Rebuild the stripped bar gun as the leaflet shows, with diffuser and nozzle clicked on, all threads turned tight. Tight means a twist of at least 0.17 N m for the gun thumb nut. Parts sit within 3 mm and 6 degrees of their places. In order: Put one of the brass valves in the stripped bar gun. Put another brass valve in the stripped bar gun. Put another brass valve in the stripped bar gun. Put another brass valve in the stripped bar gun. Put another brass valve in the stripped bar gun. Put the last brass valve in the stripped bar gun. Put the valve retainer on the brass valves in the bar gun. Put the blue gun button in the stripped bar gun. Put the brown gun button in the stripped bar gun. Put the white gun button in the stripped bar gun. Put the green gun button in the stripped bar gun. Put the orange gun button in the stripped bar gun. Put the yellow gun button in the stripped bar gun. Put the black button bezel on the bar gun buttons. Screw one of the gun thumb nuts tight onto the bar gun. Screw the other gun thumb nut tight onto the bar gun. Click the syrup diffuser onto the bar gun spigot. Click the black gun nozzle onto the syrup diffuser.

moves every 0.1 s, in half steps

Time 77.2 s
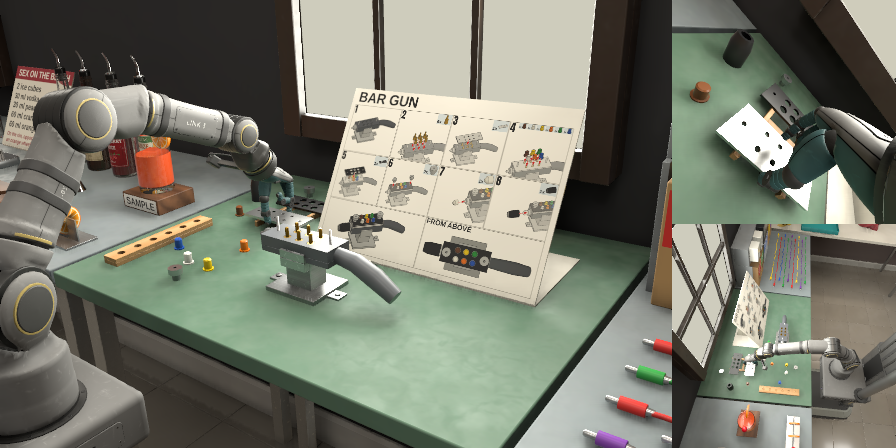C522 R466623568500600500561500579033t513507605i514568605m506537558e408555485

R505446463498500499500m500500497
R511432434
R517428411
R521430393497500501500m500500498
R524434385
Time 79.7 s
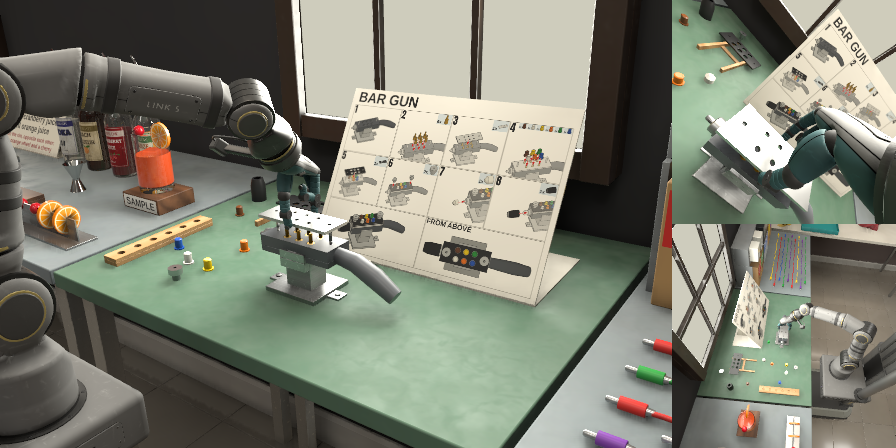C522 R483599500500600500561500579033t513507605i513568605m506537553e398538447

R501500503
hold
hold
hold
R502502501
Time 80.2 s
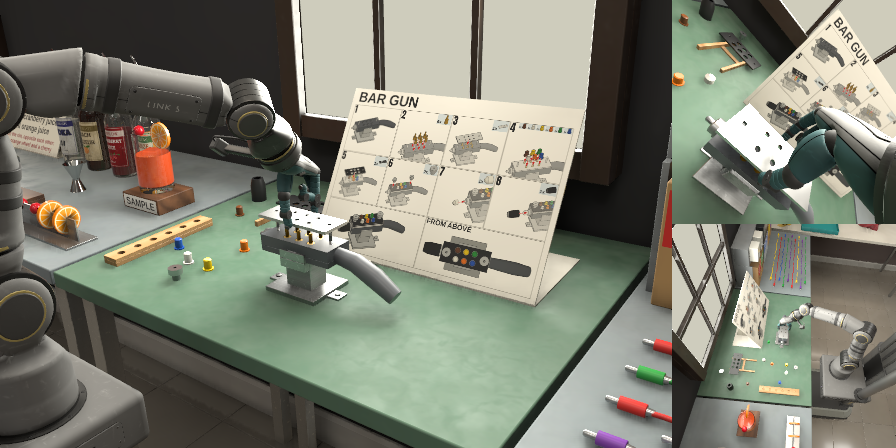C522 R483599500500600500561500579033t513507605i513568605m506537553e398538448

R504504501501498498500
R504508501
R502508501
R502510501
R500510500
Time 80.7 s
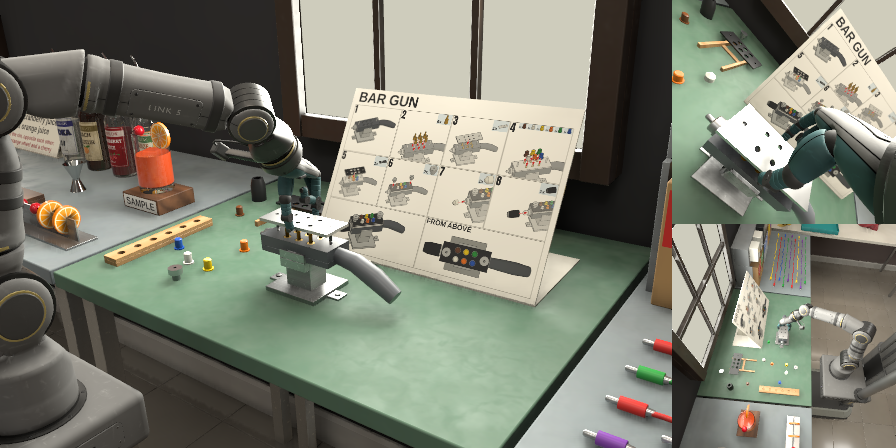C522 R483600501501600500561499580033t513507605i513568605m506537553e398538448

hold
hold
hold
hold
R502506501501500503500
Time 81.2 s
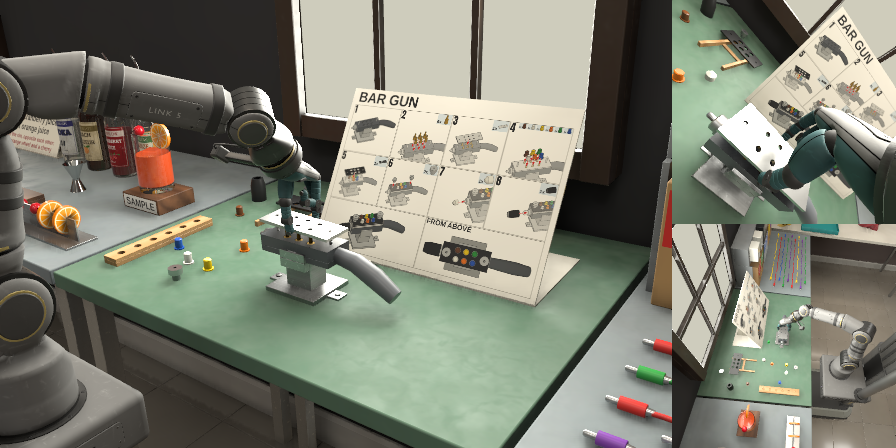C522 R483601501501600500561499579033t513507605i513568605m506537553e398538448

R502514501502502505500
R502520501
R502520501
R500518500
R500514500
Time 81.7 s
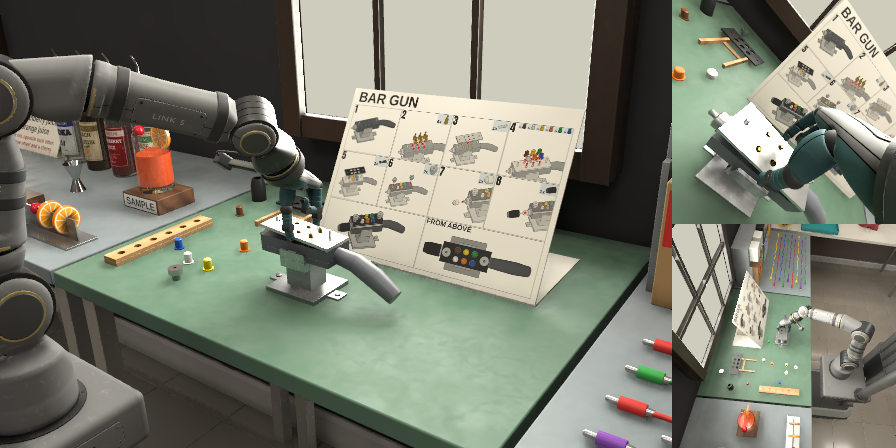C522 R483604501499600501561500579033t513507605i513568605m506537553e400538449

hold
R502504501
hold
hold
hold
hold
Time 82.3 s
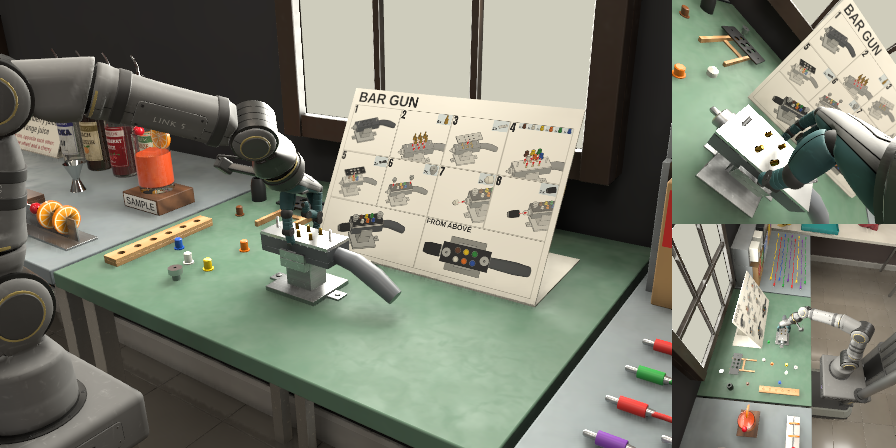C522 R483606501499600502561500579034t513506605i512568605m506537553e400538449

Rt500510499i500491499
R500498500t500501500i500499500
R500496500t500499500i500501500
Rt500499500i500502500
R502496501t500498500i500502500
R502494501t500497500i500502500
R502486501t500494500i500507500m500499503
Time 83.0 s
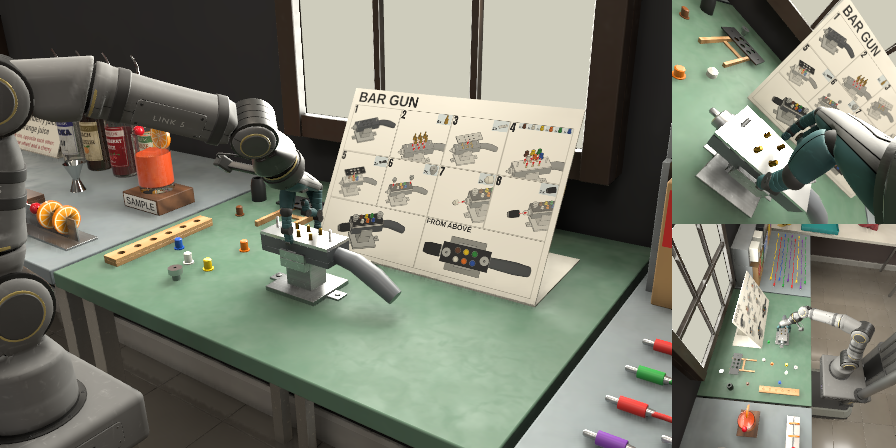C522 R483605501499600502561500579038t513504605i512571605m506537553e400538449

R497476501500498500500t500496500m500500505
R483460511499490502500t500498500m500499506
R463452525499484502500m500500505
R438462548497478503500m500500504
R415484565497476503500
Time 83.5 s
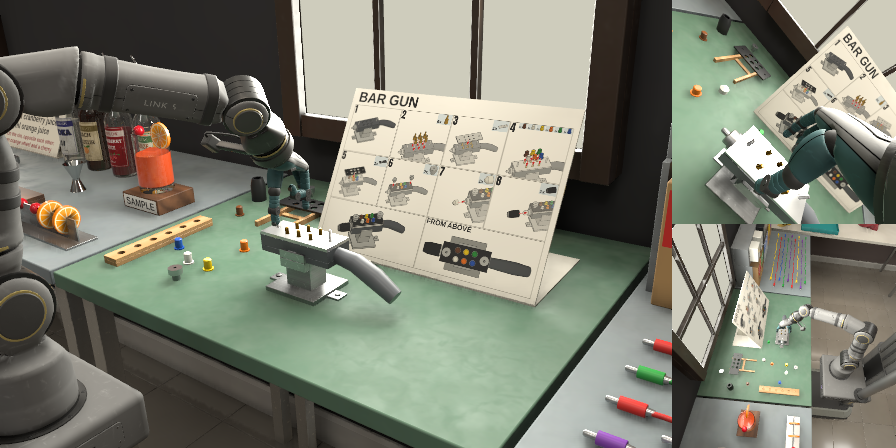C522 R478598504498600501555500583044t513500605i512577605m506536561e397538447

R400508577497476503500
R396524582497476501500
R397534584498478499500
R397540584500478500500
R397542584500480500500
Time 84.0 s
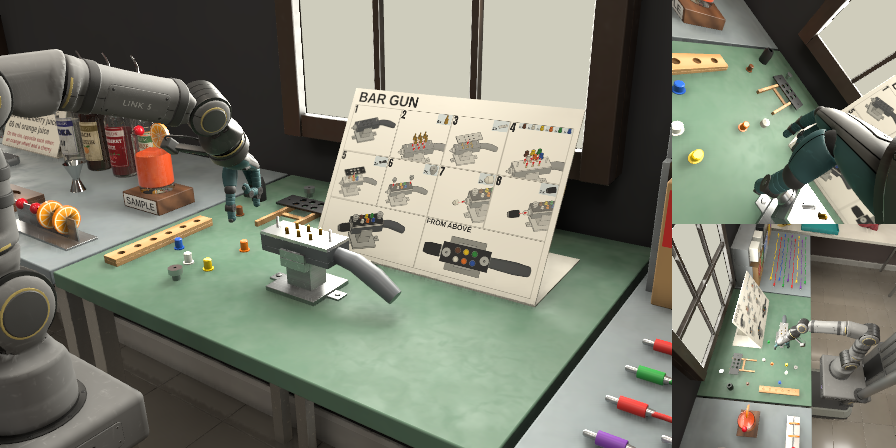C522 R457602521498600498541502591044t513500605i512577605m506536562e393537445

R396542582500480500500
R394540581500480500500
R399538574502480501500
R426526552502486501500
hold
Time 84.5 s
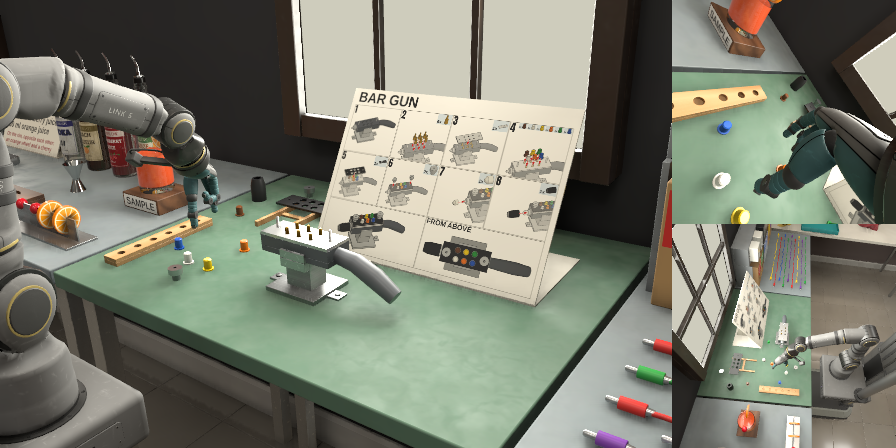C522 R436610536498600498528502596044t513500605i512577605m506536562e393538449

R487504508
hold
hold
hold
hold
